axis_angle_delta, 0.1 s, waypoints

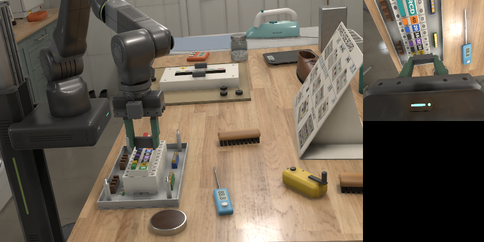R 428 -539 993, 0 1 -100, 100 -9 0, 47. Base. Camera 652 -1546 1460, -12 92 -38, 99 9 -10

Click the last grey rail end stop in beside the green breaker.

position: -1.7 -3.8 -1.4; rotation: -0.07 -0.06 1.00 4.5; gripper: 3.7
base: 0.1 0.1 0.0
